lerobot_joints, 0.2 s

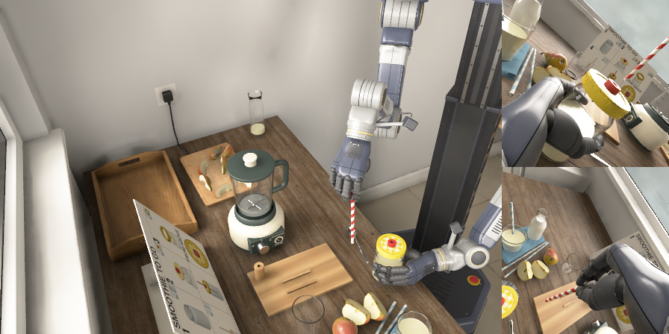R joints -17 32 5 99 -3 -93 -1, 541 -94 318, 1 0 -100, 98 19 1, 0, tips 15 39 124, 21 52 125, 4 55 126, -12 48 122, -28 50 109. L joints 9 12 -33 32 148 -49 -72, 474 -26 63, 12 -98 -17, -99 -11 -7, 56, tips 19 -11 124, 20 -83 124, 4 -82 125, -13 -85 122, -28 -91 109. Torso joints 718. Base. Camera 1275 222 1067, -58 -50 -64, -60 80 -7
{"right_j1.pos": -16.7, "right_j2.pos": 32.2, "right_j3.pos": 5.2, "right_j4.pos": 98.8, "right_j5.pos": -2.9, "right_j6.pos": -93.1, "right_j7.pos": -0.8, "right_grip.pos": 0, "right_thumb_x.pos": 15.1, "right_thumb_y.pos": 39.0, "right_thumb_z.pos": 123.9, "right_index_x.pos": 21.1, "right_index_y.pos": 52.2, "right_index_z.pos": 125.0, "right_middle_x.pos": 3.5, "right_middle_y.pos": 54.9, "right_middle_z.pos": 125.8, "right_ring_x.pos": -12.4, "right_ring_y.pos": 48.0, "right_ring_z.pos": 121.8, "right_little_x.pos": -28.0, "right_little_y.pos": 49.5, "right_little_z.pos": 109.3, "left_j1.pos": 9.2, "left_j2.pos": 12.5, "left_j3.pos": -32.6, "left_j4.pos": 32.1, "left_j5.pos": 147.9, "left_j6.pos": -49.3, "left_j7.pos": -71.7, "left_grip.pos": 59, "left_thumb_x.pos": 19.0, "left_thumb_y.pos": -11.2, "left_thumb_z.pos": 123.6, "left_index_x.pos": 19.9, "left_index_y.pos": -83.0, "left_index_z.pos": 124.3, "left_middle_x.pos": 3.9, "left_middle_y.pos": -81.9, "left_middle_z.pos": 125.3, "left_ring_x.pos": -12.8, "left_ring_y.pos": -85.0, "left_ring_z.pos": 121.7, "left_little_x.pos": -28.5, "left_little_y.pos": -91.2, "left_little_z.pos": 108.6, "t1.pos": 718.2, "forward.pos": 0.0, "left.pos": 0.0, "turn_left.pos": 0.0}

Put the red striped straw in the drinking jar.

{"right_j1.pos": -22.7, "right_j2.pos": 31.1, "right_j3.pos": 4.8, "right_j4.pos": 103.1, "right_j5.pos": -3.2, "right_j6.pos": -97.0, "right_j7.pos": 0.3, "right_grip.pos": 0, "right_thumb_x.pos": 14.8, "right_thumb_y.pos": 40.5, "right_thumb_z.pos": 123.7, "right_index_x.pos": 21.0, "right_index_y.pos": 52.0, "right_index_z.pos": 125.5, "right_middle_x.pos": 3.7, "right_middle_y.pos": 53.4, "right_middle_z.pos": 125.2, "right_ring_x.pos": -12.4, "right_ring_y.pos": 47.9, "right_ring_z.pos": 121.1, "right_little_x.pos": -28.0, "right_little_y.pos": 49.5, "right_little_z.pos": 109.3, "left_j1.pos": 9.6, "left_j2.pos": 12.3, "left_j3.pos": -32.7, "left_j4.pos": 32.6, "left_j5.pos": 147.5, "left_j6.pos": -49.0, "left_j7.pos": -71.5, "left_grip.pos": 43, "left_thumb_x.pos": 19.3, "left_thumb_y.pos": -56.3, "left_thumb_z.pos": 111.5, "left_index_x.pos": 20.3, "left_index_y.pos": -60.1, "left_index_z.pos": 121.8, "left_middle_x.pos": 4.5, "left_middle_y.pos": -68.3, "left_middle_z.pos": 122.2, "left_ring_x.pos": -12.1, "left_ring_y.pos": -79.5, "left_ring_z.pos": 121.0, "left_little_x.pos": -27.8, "left_little_y.pos": -88.2, "left_little_z.pos": 109.5, "t1.pos": 718.0, "forward.pos": 0.0, "left.pos": 0.0, "turn_left.pos": 0.0}
